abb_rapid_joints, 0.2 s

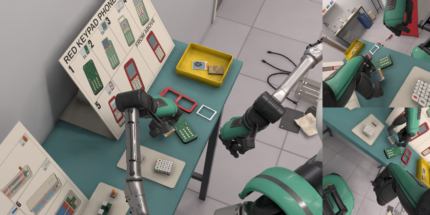R joints 97 24 -92 128 -113 84 -102, 314 49 11, -25 -13 -96, 86 44 -28, 0, tips 21 44 80, 17 48 125, 6 44 74, -10 40 66, -22 38 60. L joints 55 46 -37 98 91 -87 -47, 490 164 25, -1 1 -100, -8 100 1, 19, tips 17 -23 107, 17 -69 108, 6 -45 63, -10 -42 56, -22 -42 51. Torso joints 230. Base. Camera -148 690 1164, 49 -39 -78, -60 -80 2
T_ROB_R: MoveAbsJ [96.5,23.6,-92.3,127.5,-113.4,84.1,-101.7], vmax, fine, tool0;
T_ROB_R: g_MoveTo 0.0;
T_ROB_R: Set_thumb [21.2,44.3,80.3];
T_ROB_R: Set_index [17.5,48.1,124.7];
T_ROB_R: Set_middle [6.3,43.8,74.1];
T_ROB_R: Set_ring [-10.2,39.7,66.0];
T_ROB_R: Set_little [-22.1,38.5,59.9];
T_ROB_L: MoveAbsJ [55.0,46.0,-36.9,98.4,91.1,-86.8,-47.1], vmax, fine, tool0;
T_ROB_L: g_MoveTo 18.8;
T_ROB_L: Set_thumb [16.9,-23.2,106.7];
T_ROB_L: Set_index [17.1,-69.5,108.0];
T_ROB_L: Set_middle [6.2,-44.6,63.1];
T_ROB_L: Set_ring [-10.4,-42.1,56.3];
T_ROB_L: Set_little [-22.0,-41.7,50.8];
Set_torso [229.5];
Set_base [0.0,0.0,0.0];

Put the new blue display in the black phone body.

T_ROB_R: Set_thumb [21.2,44.4,80.3];
T_ROB_R: Set_index [17.0,48.1,124.8];
T_ROB_R: Set_middle [6.0,43.6,73.8];
T_ROB_R: Set_ring [-10.2,39.8,66.4];
T_ROB_R: Set_little [-22.1,38.4,60.2];
T_ROB_L: MoveAbsJ [59.6,38.7,-40.5,92.3,90.8,-90.8,-53.3], vmax, fine, tool0;
T_ROB_L: g_MoveTo 3.4;
T_ROB_L: Set_thumb [16.9,-29.1,104.8];
T_ROB_L: Set_index [18.1,-62.5,105.5];
T_ROB_L: Set_middle [6.3,-44.6,63.0];
T_ROB_L: Set_ring [-10.6,-42.3,56.2];
T_ROB_L: Set_little [-21.5,-41.7,50.7];
Set_base [0.0,0.1,0.0];
